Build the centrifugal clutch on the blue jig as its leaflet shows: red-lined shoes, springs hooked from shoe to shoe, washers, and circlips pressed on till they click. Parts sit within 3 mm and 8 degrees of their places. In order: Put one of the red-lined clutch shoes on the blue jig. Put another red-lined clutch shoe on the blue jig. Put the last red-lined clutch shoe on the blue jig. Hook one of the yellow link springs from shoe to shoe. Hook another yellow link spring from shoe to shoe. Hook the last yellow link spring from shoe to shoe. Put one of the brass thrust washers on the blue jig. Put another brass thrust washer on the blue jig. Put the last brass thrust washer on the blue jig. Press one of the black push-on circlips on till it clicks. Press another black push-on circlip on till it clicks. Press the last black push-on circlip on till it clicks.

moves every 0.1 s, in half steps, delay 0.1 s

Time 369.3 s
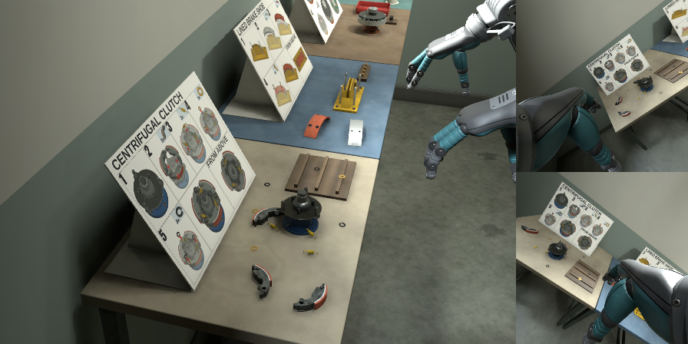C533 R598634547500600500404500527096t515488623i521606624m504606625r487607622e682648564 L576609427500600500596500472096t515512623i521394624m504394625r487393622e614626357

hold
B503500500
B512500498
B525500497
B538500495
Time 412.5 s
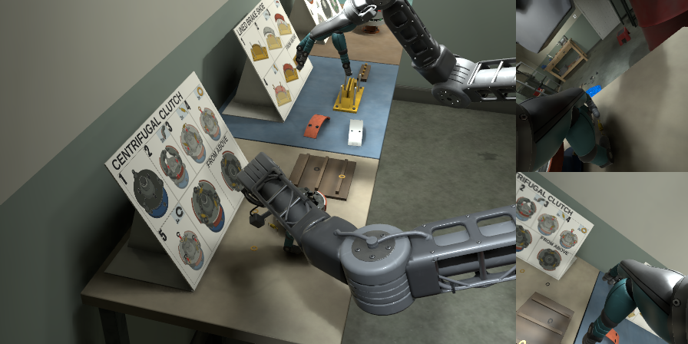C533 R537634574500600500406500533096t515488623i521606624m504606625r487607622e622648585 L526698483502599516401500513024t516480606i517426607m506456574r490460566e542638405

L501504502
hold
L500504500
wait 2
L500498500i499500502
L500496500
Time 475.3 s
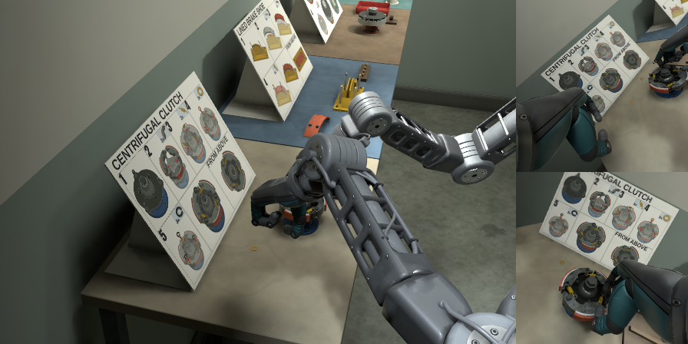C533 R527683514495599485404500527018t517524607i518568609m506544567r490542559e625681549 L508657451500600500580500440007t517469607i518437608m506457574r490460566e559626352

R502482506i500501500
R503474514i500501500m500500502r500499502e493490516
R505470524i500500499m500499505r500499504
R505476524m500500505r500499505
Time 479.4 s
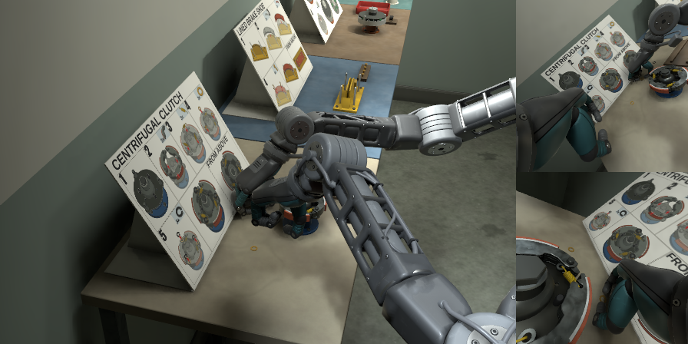C533 R497700519500600500413500452009t517530606i518564607m506543574r490540566e604663552 L507657451500600500580500440007t517469607i518437608m506457574r490460566e559626352

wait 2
R498502501t501499500
Ri500500501
R496502502t500505500i500496501
R498502501
Rt500504500i500496500
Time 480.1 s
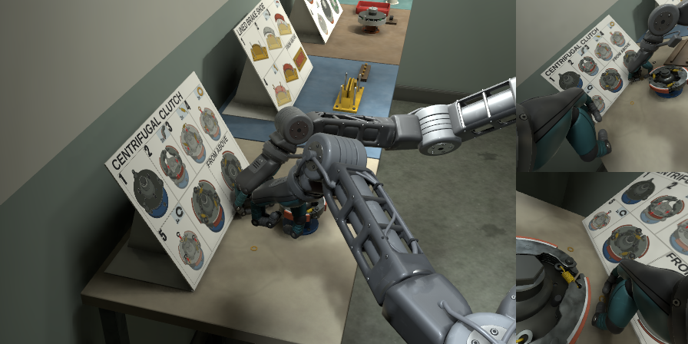C533 R497700519500600500413500451008t518530606i518563607m506543574r490540566e604663552 L507657451500600500580500440007t517469607i518437608m506457574r490460566e559626352

Rt500502500i500495500
hold
Rt500498500i500499500
Rt500501498i500498498m500500498r500500498
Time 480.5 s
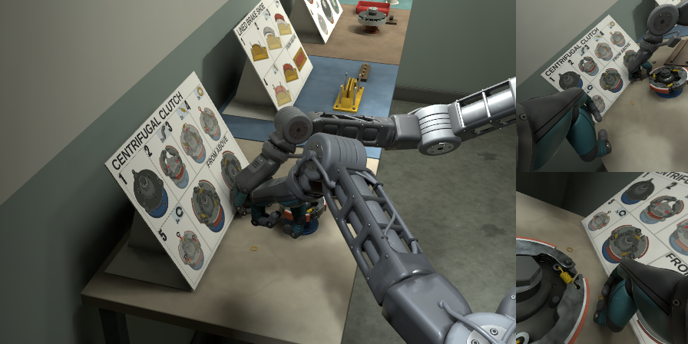C533 R496700519500600500413500452003t517534607i518559608m506543574r490540566e603663552 L507657451500600500580500440007t517469607i518437608m506457574r490460566e559626352

Rm500500497r500500497
Rt501503499i501496499m500500497
Rm500500497r500500497
Rt500503499m500500497r500500497
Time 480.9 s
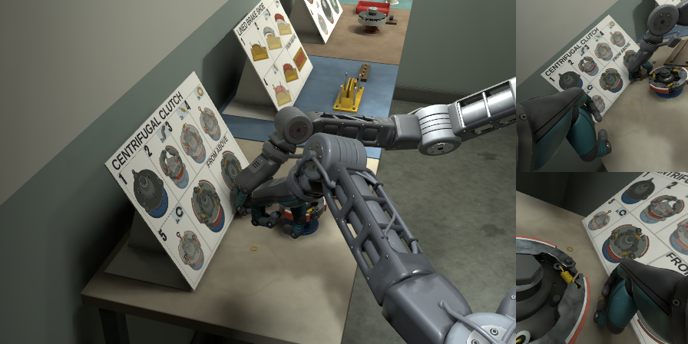C533 R496700519500600500413500452003t518533606i518559607m506543572r490540564e604663552 L507657451500600500580500440007t517469607i518437608m506457574r490460566e559626352

Rm500500497
Rt500504498m500500497r500500497
R502496499
R502490499m500500497r500501498
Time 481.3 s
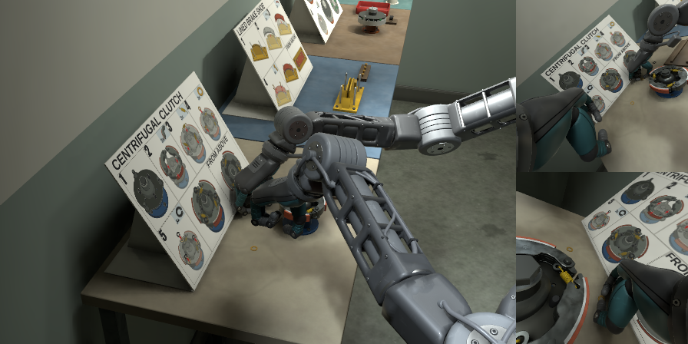C533 R496700519500600500413500452003t518533606i519559608m506543568r490540561e603663552 L507657451500600500580500440007t517469607i518437608m506457574r490460566e559626352

R499474498
R500456500
R500436500m500501499r500501499
R502418499500498500500
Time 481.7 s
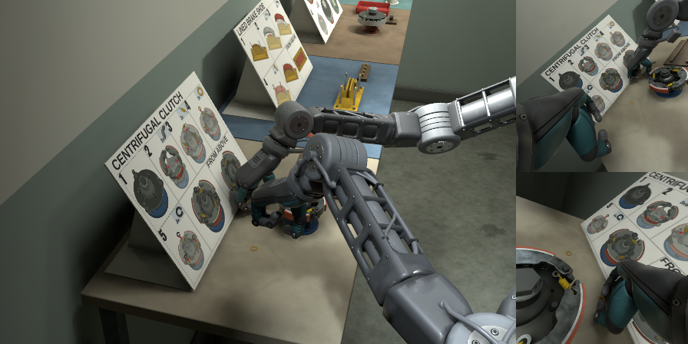C533 R497695519500600500413500452003t518533606i519559608m506543565r490541559e603662553 L508657451500600500580500440007t517469607i518437608m506457574r490460566e559626352

R513418488500484500500
R529434471502464499500
R544466459501448497500
R548490453499442498500
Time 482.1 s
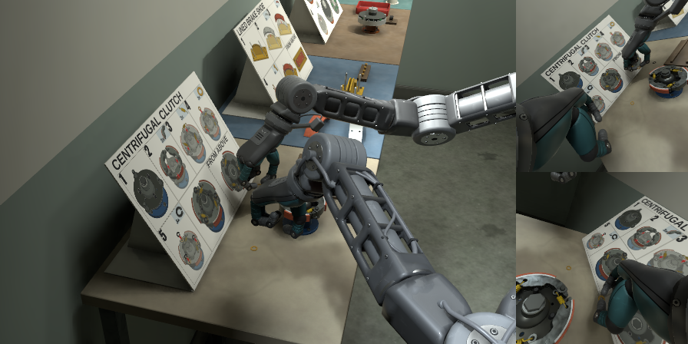C533 R499680516500600500419500442003t518534606i519559608m506544564r490542558e600657555 L507657451500600500580500440007t517469607i518437608m506457574r490460566e559626352

R543506457499446498500
R532510468500458500500
R520508481500474500500
R510504492
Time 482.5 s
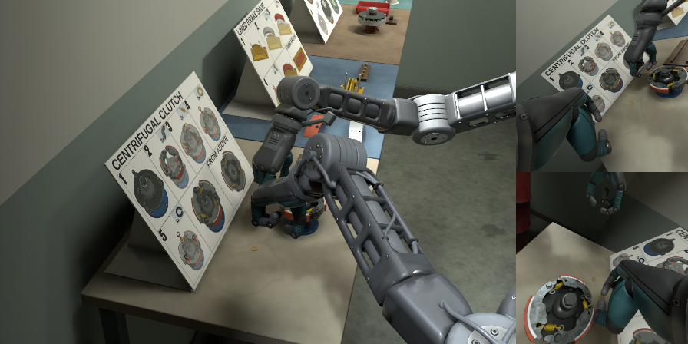C533 R508679508500600501445501416003t518534606i519559608m506544564r490542558e600657554 L508657451500600500580500440007t517469607i518437608m506457574r490460566e559626352

R502500499499498498500
R500500500
hold
R503504497t500502499
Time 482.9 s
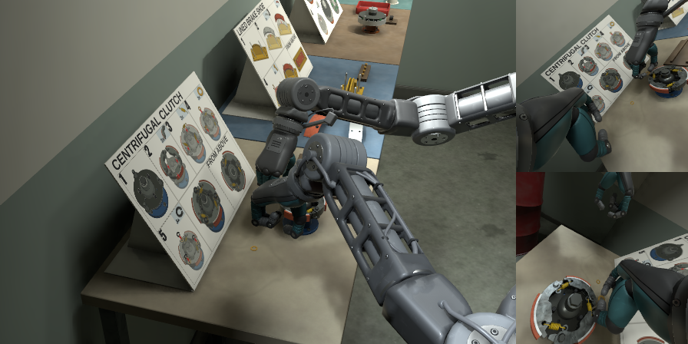C533 R509679507500600501449501414003t518534606i519559608m506544564r490542558e600657554 L508657451500600500580500440007t517469607i518437608m506457574r490460566e559626352

R507512491i500497498m500500501
R510516487m500500502r500500501
R509516490m500500503r500499502
R505512496
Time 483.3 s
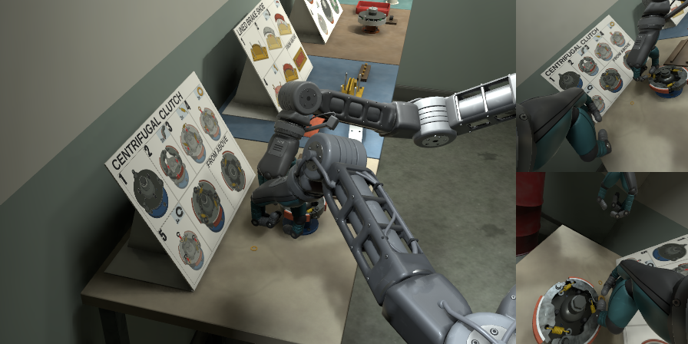C533 R510681505500600500449501414003t518533606i518559608m506544565r490542558e601659553 L508657451500600500580500440007t517469607i518437608m506457574r490460566e559626352

R502510499
R500506500
hold
hold
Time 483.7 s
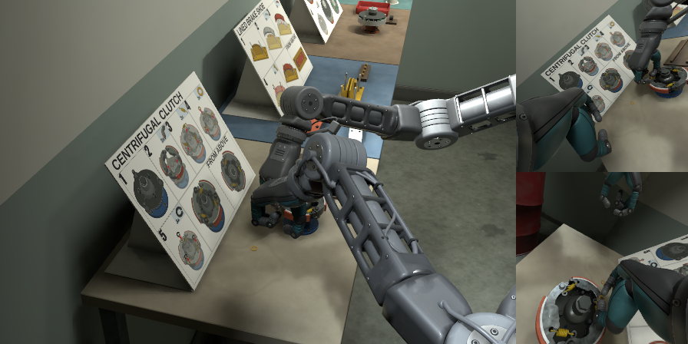C533 R511684504500600500449501414003t518533606i518559608m506544567r490541560e602660553 L508657451500600500580500440007t517469607i518437608m506457574r490460566e559626352

Rt500501500i500498499
Ri500499500
Rt500499500i500501500
Rt500496501i500504500
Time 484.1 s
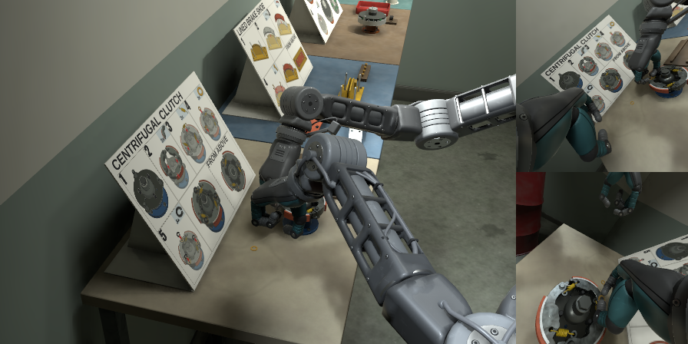C533 R511684504500600500449501414003t518533607i518559608m506544567r490541560e602660553 L508657451500600500580500440007t517469607i518437608m506457574r490460566e559626352

Rt500494501i499506500
Rt500496500
hold
Ri500501500m500499503r500499503
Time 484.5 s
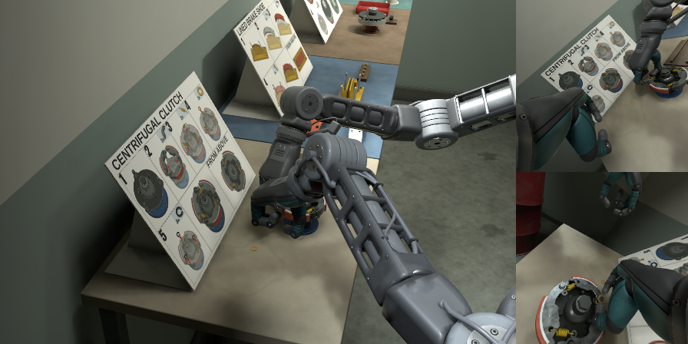C533 R511684505500600500449501414011t518528607i518564608m506544568r490541560e602660553 L508657451500600500580500440007t517469607i518437608m506457574r490460566e559626352

R500498500m500499505r500499504
R500488500r500499505
R499476498t500501500i500499500m500500504r500500504
R490470491
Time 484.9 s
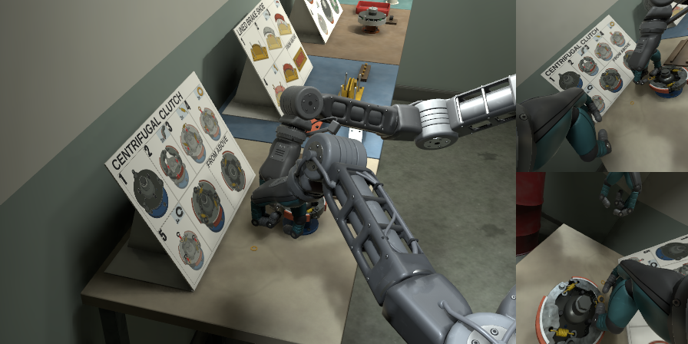C533 R511683504500600500449501414011t518528607i518565608m506543572r490540564e602660553 L508657451500600500580500440007t517469607i518437608m506457574r490460566e559626352

R478472483
R459480467
R442490452
R432506443
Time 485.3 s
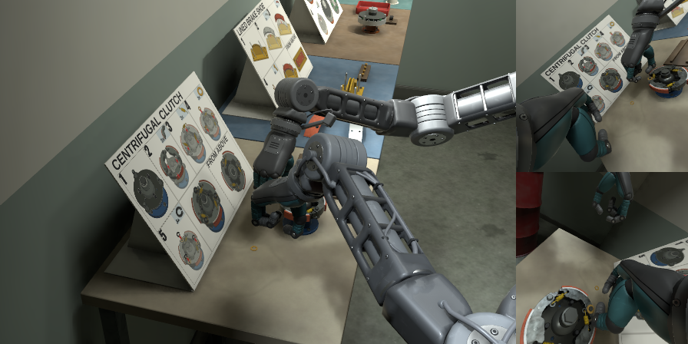C533 R507677501501600500449501414010t518529607i518564608m506543574r490540566e597655550 L508657451500600500580500440007t517469607i518437608m506457574r490460566e559626352

R434524445499502503500e458456444
R454548460e473466466
R474564478e488482486
R491564493e497496499
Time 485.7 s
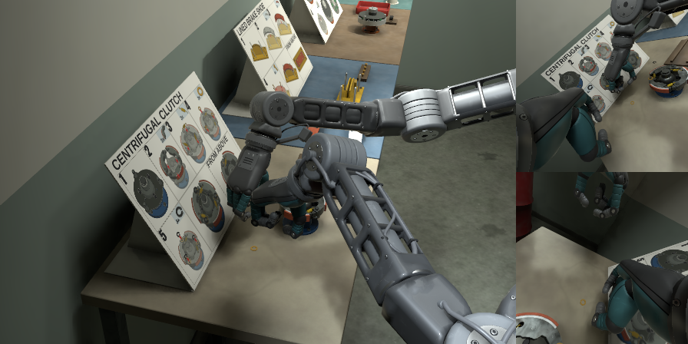C533 R494682490500600500449500414010t518529607i518564608m506543574r490540566e588646539 L507657451500600500580500440007t517469607i518437608m506457574r490460566e559626352

R497552499e500500504
R499528503e500500506
hold
hold
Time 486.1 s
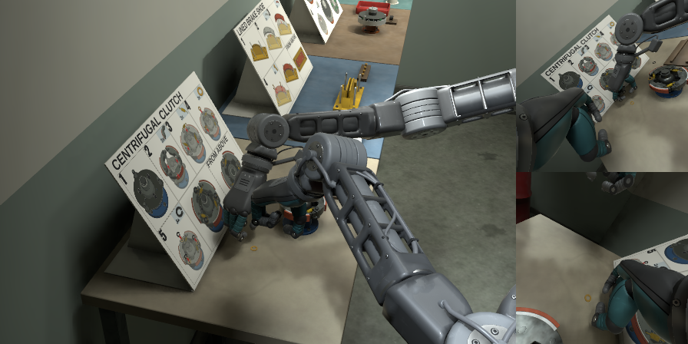C533 R493692490500600500448500414010t518529607i518564608m506543574r490540566e588645539 L508657451500600500580500440007t517469607i518437608m506457574r490460566e559626352

hold
R509510490e502504506
R516522481e507508512
R520528479499500498500e506510509
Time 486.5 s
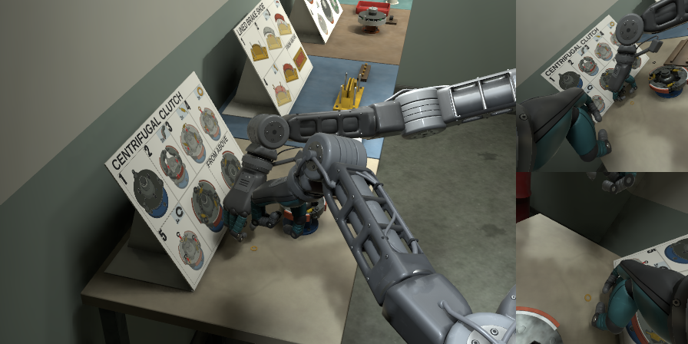C533 R493693489499600500448500414010t518529607i518564608m506543574r490540566e588646540 L507657451500600500580500440007t517469607i518437608m506457574r490460566e559626352

R514526486
R508520493
R503518497
R500514500
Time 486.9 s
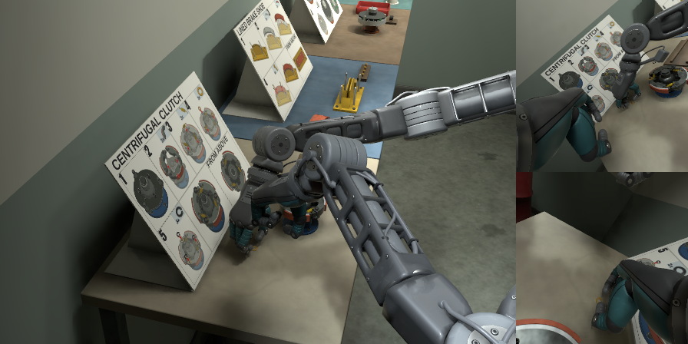C533 R496698486500600500448500414010t518529607i518564608m506543574r490540566e589648540 L508657451500600500580500440007t517469607i518437608m506457574r490460566e559626352

R500510500
hold
R500502500
Ri500501500
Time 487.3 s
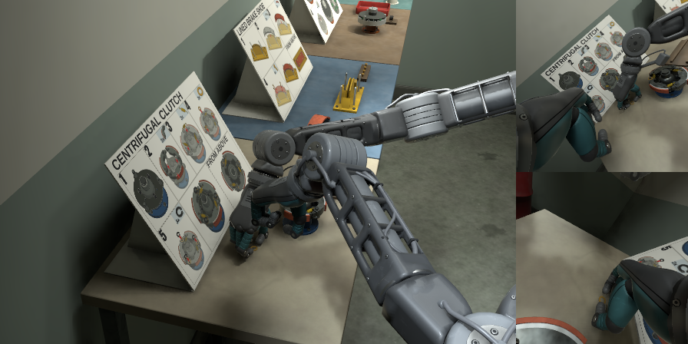C533 R496700486500600500448500414010t518529606i518564607m506543574r490540566e590649540 L507657451500600500580500440007t517469607i518437608m506457574r490460566e559626352

hold
Rt500505500i501496501
R500502500
Ri500495500
Rt500502500i500495500
Ri500495500
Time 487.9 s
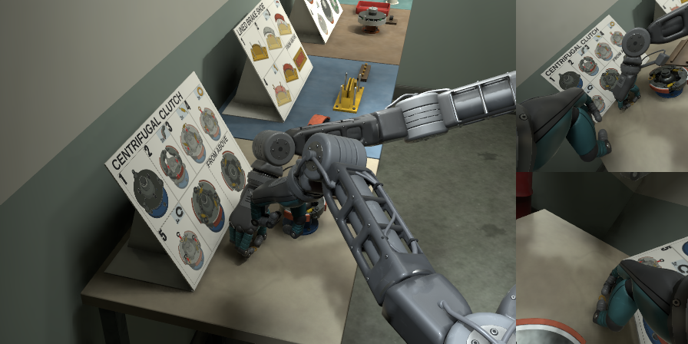C533 R496700486500600500448500414003t518534607i518560608m506543574r490540566e589649540 L507657451500600500580500440007t517469607i518437608m506457574r490460566e559626352

R501504502t500498499i500499499
Rt500501498i500498498m500500498r500500498
Rt500502498m500500497r500500497
Rt500504498i500497499m500500497
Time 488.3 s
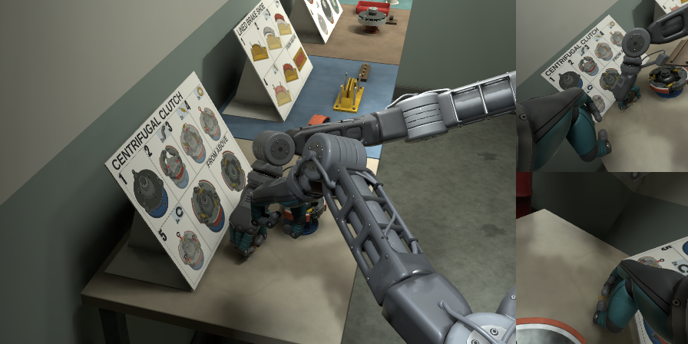C533 R496700486500600500448500414003t518533606i518559607m506543573r490540565e590649540 L507657451500600500580500440007t517469607i518437608m506457574r490460566e559626352

Rt500503499m500500497r500500497
Rm500500497r500500497
Rm500500497
Ri501496499m500500497r500501497
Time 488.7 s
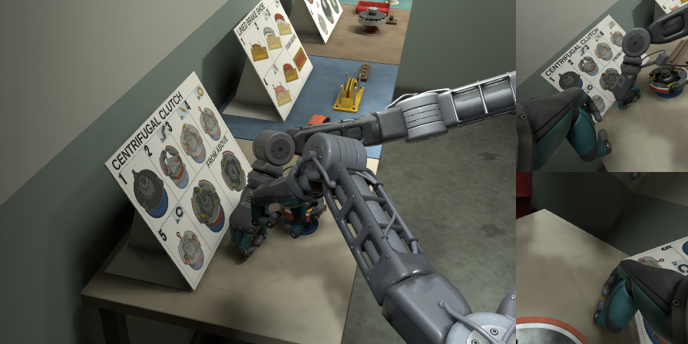C533 R496700486500600500448500414003t518533606i518559607m506544569r490540561e590649540 L507657451500600500580500440007t517469607i518437608m506457574r490460566e559626352

R500498500
R500492500m500500497r500501498
R502484499
R500466500m500501498r500501498
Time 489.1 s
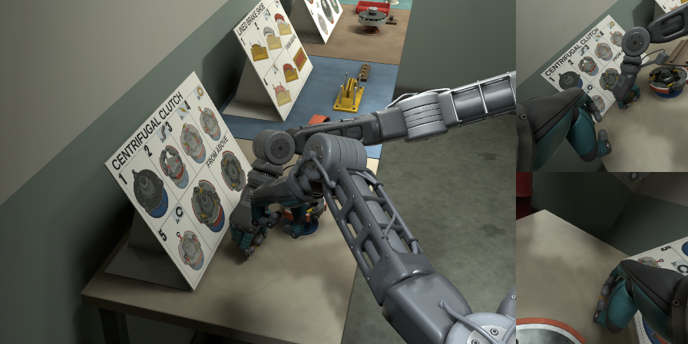C533 R496699486500600500448500414003t518533606i519559608m506544566r490541559e589648540 L508657451500600500580500440007t517469607i518437608m506457574r490460566e559626352

R500448500 L501500502
R501424502
R508410503500502500500
R526412515500506500500
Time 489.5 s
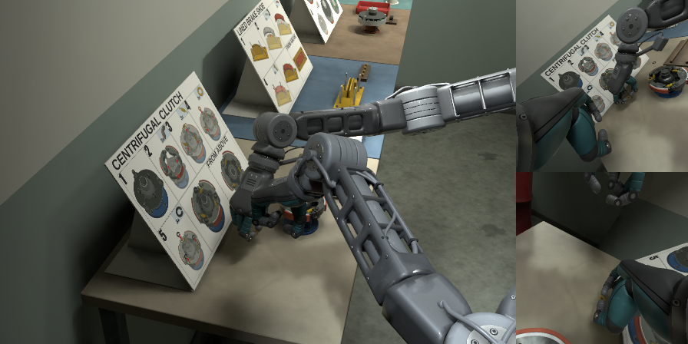C533 R496687486500600500448500414003t518533606i519559608m506544564r490542557e589646542 L508657451500600500580500440007t517469607i518437608m506457574r490460566e559626352

R550428527502512499500
R572454540502516499500
R585472545499518498500e556520590
R590484548499520498500 L500500500
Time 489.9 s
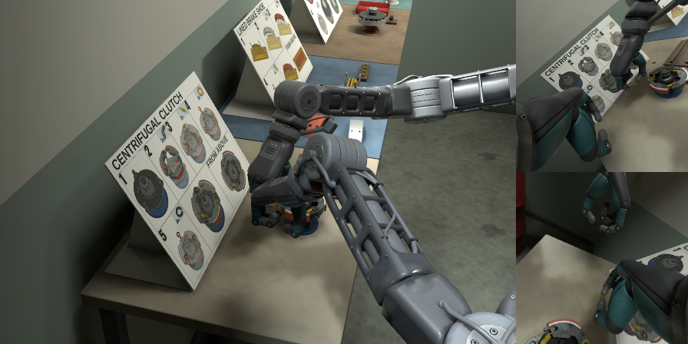C533 R507674492499600501441500420003t518533606i519559608m506544564r490542557e593645555 L508657451500600500580500440007t517469607i518437608m506457574r490460566e559626352

R587488545499520498500
R576506538501518497500
R560524532501514497500
R535538518499508498500
